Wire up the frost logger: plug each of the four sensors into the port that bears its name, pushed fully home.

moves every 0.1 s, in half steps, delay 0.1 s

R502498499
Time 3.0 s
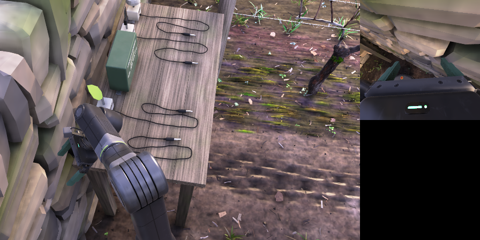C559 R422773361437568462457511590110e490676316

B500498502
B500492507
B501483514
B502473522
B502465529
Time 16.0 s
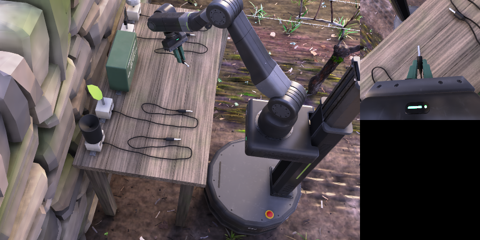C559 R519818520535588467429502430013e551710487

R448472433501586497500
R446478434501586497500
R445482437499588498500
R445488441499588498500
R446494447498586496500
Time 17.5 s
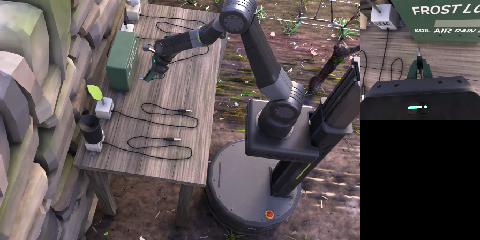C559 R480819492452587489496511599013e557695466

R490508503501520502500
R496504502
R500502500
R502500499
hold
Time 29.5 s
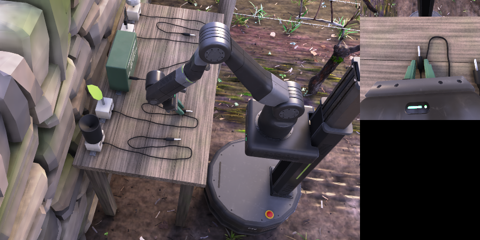C559 R521835462551586499498500400021e540708445

hold
hold
hold
hold
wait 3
R502492499
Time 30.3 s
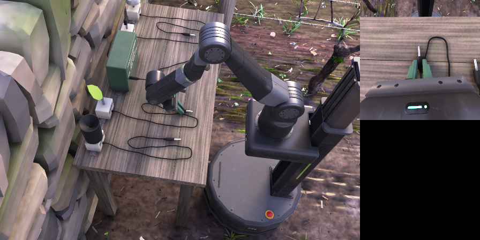C559 R521835462551586499498500400013e540708445

R501486502500504500500
R499474503500512500500
R498462508500524500500
R492452518500540500500
R487450530500556500500
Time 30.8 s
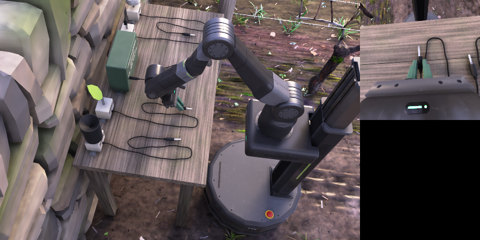C559 R520829463550586492485500401013e543705447

R481450545500570500500
R476454556500580500500
R471458568500584500500
R469462576500586500500
R466468584500586500500
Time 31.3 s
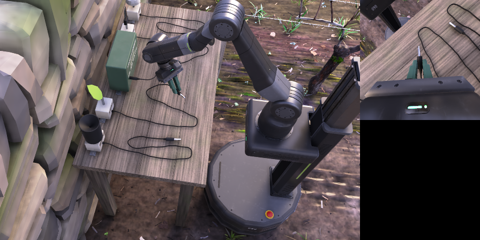C559 R514817477533586462424500435013e550701463

R465472590498586501500
R463478591500586500500
R463482591500586500500
R461490587501586502500
R462494585501586502500
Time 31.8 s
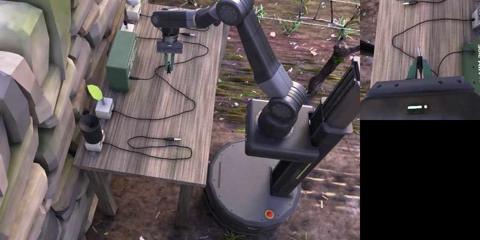C559 R504811499500586449400501502013e557701480

R460500577502586499500
R459506568502586499500
R461514558503586501500
R462520548501586502500
R464522538501584502500
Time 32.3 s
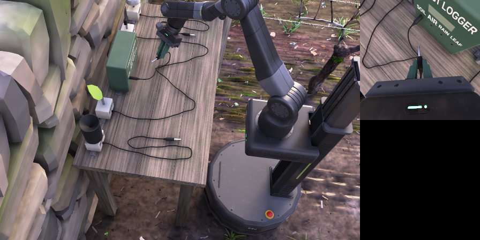C559 R493812520463586465432501573013e562700487

R467524527502582499500
R473522517502574499500
R476522511502562499500
R482518505503548501500
R488514502503534501500
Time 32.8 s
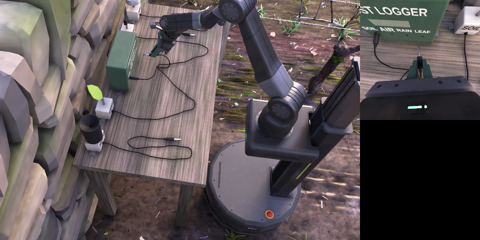C559 R484819528450586499501501600013e560700483

R491508500500518500500
R496504500500508500500
hold
hold
hold
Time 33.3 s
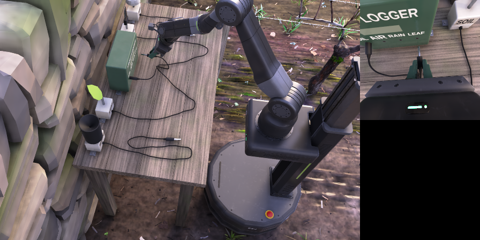C559 R482821529450586506513500599013e557701481

hold
hold
R501498497
hold
R503498496
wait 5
R493498499
R484498500
R481498499
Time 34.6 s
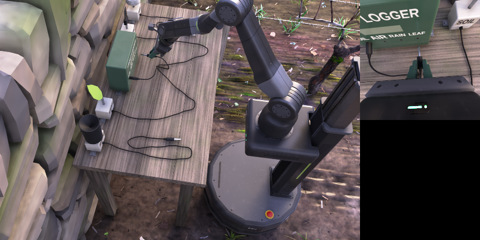C559 R482821529450586506513500599013e557701480

R484496500
R484496500
R484498500
R487498500
R488498500
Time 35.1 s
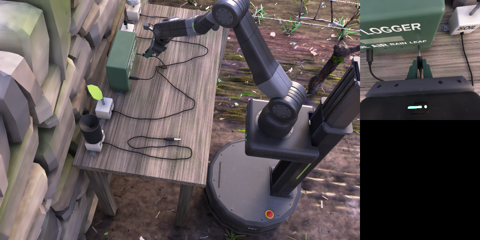C559 R477821529450586506513500599013e554703480

hold
R499498498
hold
hold
hold
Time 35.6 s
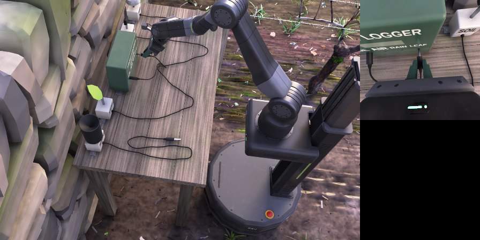C559 R475821529450586506513500599013e553704480

R491498500
R479498503
R473498501
R471498502
R471498502
R468496504
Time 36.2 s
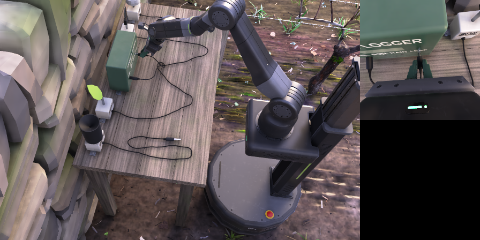C559 R472821530451587506513501599013e551706480

R468498504
R477498503
hold
R480496502
R487496500
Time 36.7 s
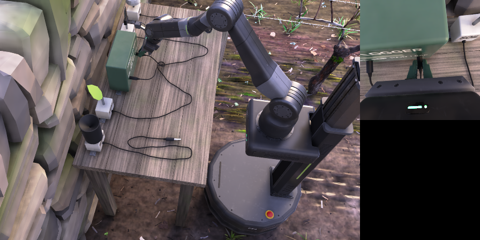C559 R469821530452588506513501599013e549708481

R496496500
R500496500
R502496499
hold
R501496497
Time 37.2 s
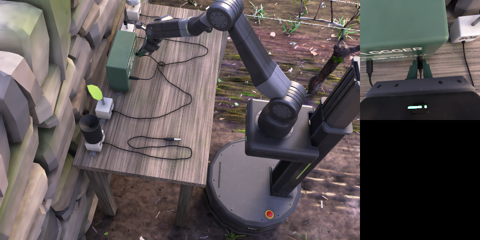C559 R469821530450587506513500599013e550707480

hold
hold
R502496499500500500517
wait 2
R504498498
hold
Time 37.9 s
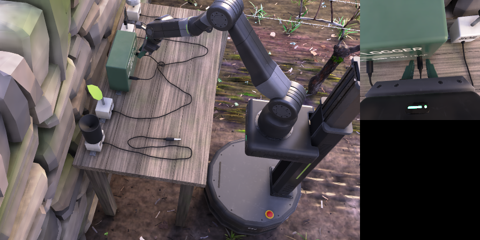C559 R469821530450586506513500599030e550707480

hold
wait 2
R505492497
R510486497
R519478497501496502500
R529472495501490502500
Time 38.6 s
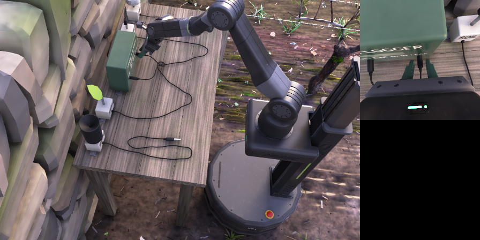C559 R470820530450586506513500599030e551706480

R545466494500478500500
R554462495500462500500
R564468501499446498500
R570476507499432498500
R573482517499422498500
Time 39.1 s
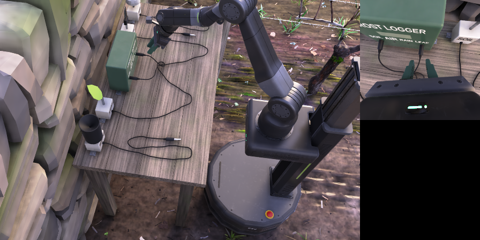C559 R480812529449586496492500600030e561699483

R575488525502416499506
R576496536502414499500
R578504547501414497513
R576510556501414497500
R572514561504414498509
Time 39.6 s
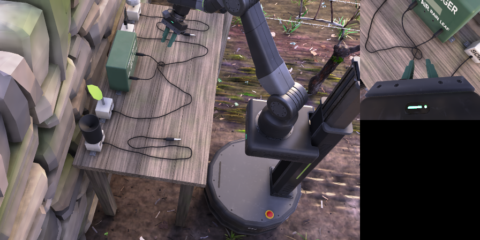C559 R500809536466587464427499568030e564705497

R566516567504414498500
R560520572504416498505
R553524576504416500500
R547526574504414500500
R538528570504414500500
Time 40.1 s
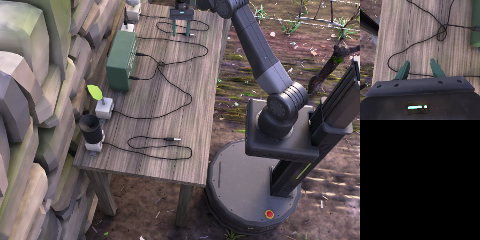C559 R517814555502588453400500496054e559723511

R529530566503416501500
R523530558503416501500
R516530550504416503500
R508526539504418503500
R503522530503426501500
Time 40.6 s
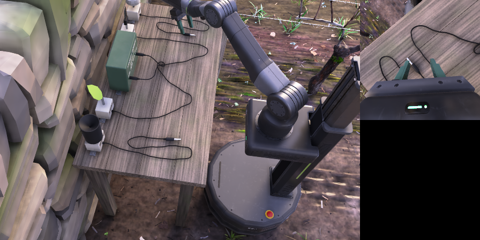C559 R526823574534590472438499421054e552740516

R500518521503440501500
R500514512503454501500
R498506505503468501500
R499502503500482500500
R501502502
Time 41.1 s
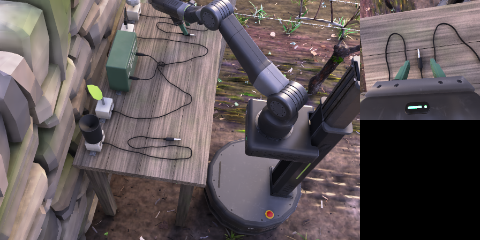C559 R526827580543590493485500401054e549740513

hold
hold
hold
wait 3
R501506497503500501476
R500516496
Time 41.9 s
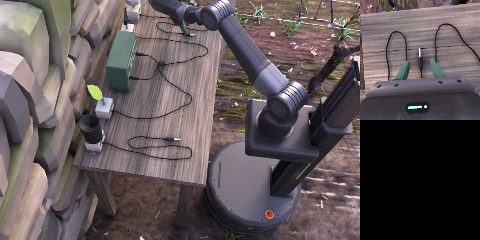C559 R526828580543590494487499401054e549740513

R500526496
R501532497
R502528499
R503520496
hold
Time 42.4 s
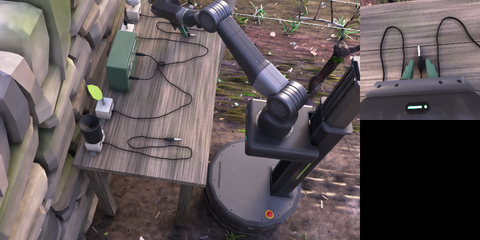C559 R526835580543590495487500401030e548743514

R501500497
R502498499
R502498499500498500470
hold
hold
hold
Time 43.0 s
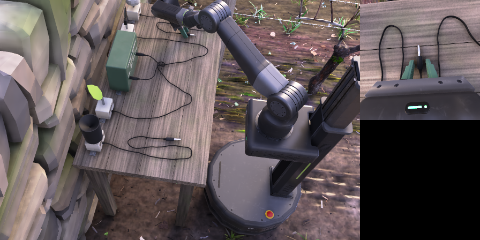C559 R526836580543590495488500401030e548744514

hold
hold
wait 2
R503492496
R503484494500504500500
R502472487500512500500
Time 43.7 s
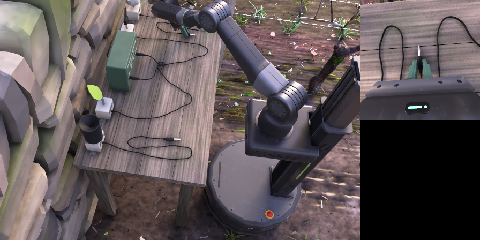C559 R526835580543590495488500401013e548743514

R499462478500524500500
R494452460500540500500
R488448440500554500500
R479448420500568500500
R472452406500578500500
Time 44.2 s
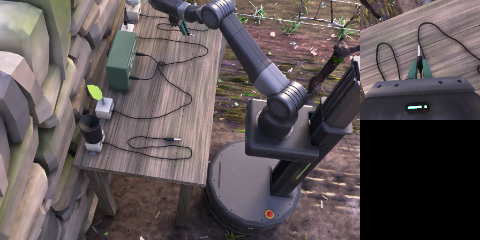C559 R524824570539590481455501411013e550736511

R463456395500582500500
R458462386498584501500
R454466382498584501500
R451470381498584501500
R448476383498584501500
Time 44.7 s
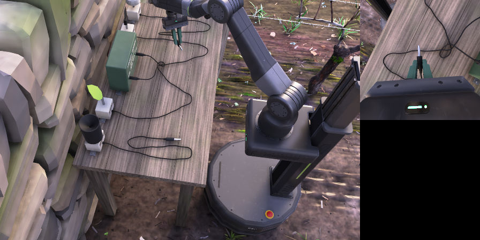C559 R513814541515590459406501467013e554719501

R446482388498586501500
R445488395499586503500
R446492404501584502500
R447500420500584500500
R448506435500584500500
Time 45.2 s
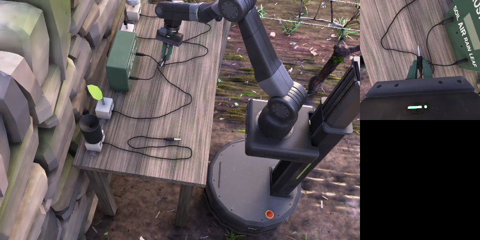C559 R498811513482590461410501543013e560701485

R450514450501584502500
R453518464501584502500
R459522479501584502500
R465524490500582500500
R471522497500572500500
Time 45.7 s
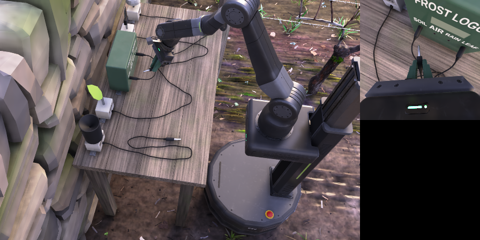C559 R486816503459590485467501594013e560695473

R476520502500560500500
R482516505501546502500
R487514505501534502500
R492508502500520500500
R496504500
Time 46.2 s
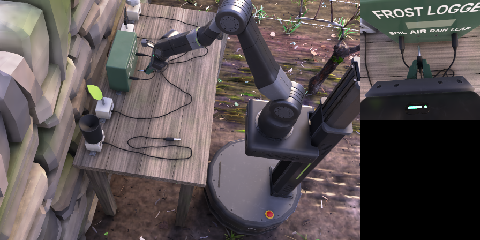C559 R480821504456590504511501599013e555697467

R500500500502502499500
hold
hold
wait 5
R493498499
R485498501
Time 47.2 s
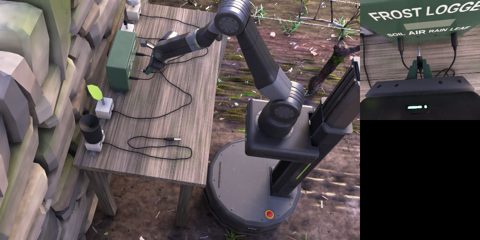C559 R479822505457590506513500599013e554698466

R482500501
R482498501
R485498501
R487498500
R487498500
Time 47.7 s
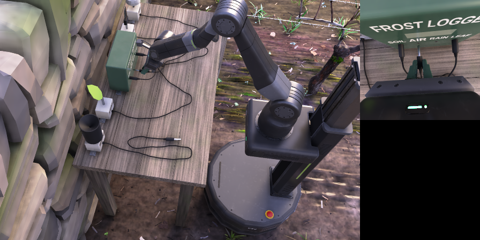C559 R475822505457590506513500599013e552700466

R488498500
hold
hold
R502498499
hold
R500498500
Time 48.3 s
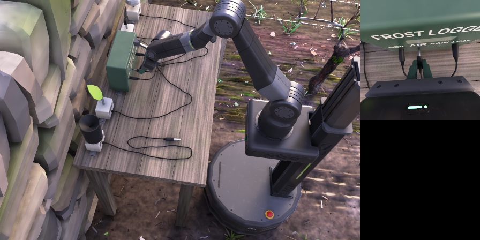C559 R472822505457590506513500599013e550701466

R489498501
R480498502
R476498502
R472498504
R472498504
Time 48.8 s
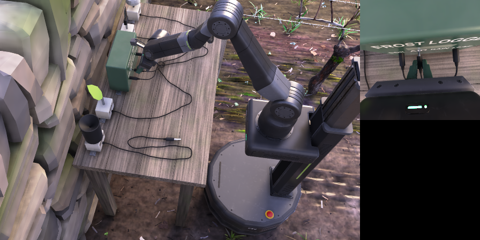C559 R469822506458590505513500599013e549703467

R468498504
R472498504
R477498503
R480496502
hold
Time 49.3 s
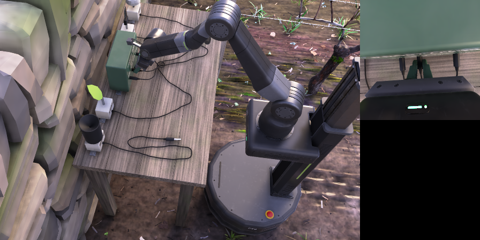C559 R466822506459591505513500599013e547705467

R489498501
R497498499
R502498499501500506500
R504498498
R504496498
